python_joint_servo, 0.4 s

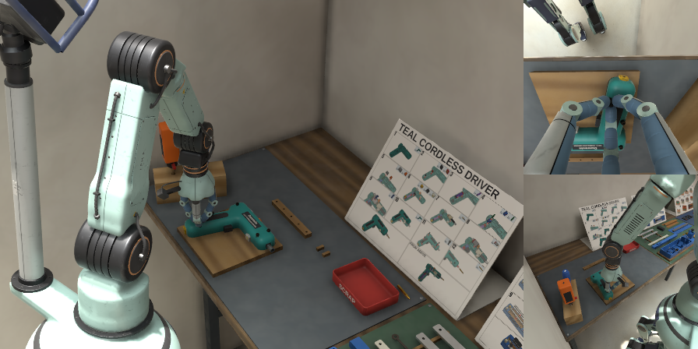R joints -16 9 134 -5 28 -20, 304 91 63, 0 0 -100, 78 63 0, 5, tips 0 -10 146, 9 6 148, -8 5 147. Torso joints 256. Base. Camera -714 -932 1263, 63 50 -59, 63 -78 0
arm.servo_j([-0.273, 0.157, 2.343, -0.081, 0.492, -0.341])
arm.gripper.move(0.005)
arm.move_thumb(0.000, -0.010, 0.146)
arm.move_index(0.009, 0.006, 0.148)
arm.move_middle(-0.008, 0.005, 0.147)
torso.move(0.256)
base.move(0.000, 0.000, 0.000)

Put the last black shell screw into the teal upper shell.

arm.servo_j([-0.273, 0.159, 2.342, -0.082, 0.489, -0.341])
arm.gripper.move(0.006)
arm.move_thumb(0.000, -0.017, 0.146)
arm.move_index(0.012, 0.008, 0.148)
arm.move_middle(-0.012, 0.007, 0.147)
base.move(0.000, 0.000, 0.001)
